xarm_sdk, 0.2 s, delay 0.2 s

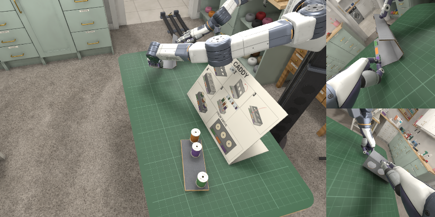R 521 60 874, 8 2 -100, 97 24 8, 29, tips 56 104 74, 27 144 97, 4 152 104, -17 142 101, -40 122 85. L 665 241 794, -8 3 -100, -48 88 7, 0, tips 33 -78 94, 29 -110 121, 5 -40 64, -10 -38 59, -22 -38 55. Base. Camera 292 1112 1593, 24 -60 -76, -93 -37 0
right.set_servo_cartesian([521.4, 59.7, 874.4, 175.5, 0.0, 103.6])
right.set_gripper_position(259)
right.move_thumb(55.6, 103.7, 74.3)
right.move_index(26.5, 143.7, 96.5)
right.move_middle(4.4, 152.3, 103.7)
right.move_ring(-17.1, 141.9, 101.4)
right.move_little(-40.0, 122.4, 85.1)
left.set_servo_cartesian([664.7, 241.0, 794.3, 176.2, -3.2, -151.2])
left.set_gripper_position(0)
left.move_thumb(33.2, -77.7, 94.2)
left.move_index(29.2, -110.3, 121.1)
left.move_middle(5.3, -40.4, 63.9)
left.move_ring(-10.1, -37.9, 59.0)
left.move_little(-22.0, -37.9, 54.9)
base.move(0.0, 0.0, 0.0)

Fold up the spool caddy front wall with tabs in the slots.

right.set_servo_cartesian([576.5, 77.5, 853.4, 175.3, -0.1, 103.6])
right.set_gripper_position(257)
right.move_thumb(55.6, 103.7, 74.4)
right.move_middle(4.4, 154.5, 101.5)
right.move_ring(-17.4, 144.4, 97.0)
left.set_servo_cartesian([661.7, 261.2, 815.2, 175.7, -3.2, -151.1])
left.move_thumb(33.1, -78.0, 95.0)
left.move_index(28.9, -109.5, 121.2)
left.move_middle(5.3, -39.9, 64.3)
left.move_ring(-10.2, -38.1, 59.0)
left.move_little(-21.8, -37.9, 54.8)
base.move(0.1, 0.0, 0.0)
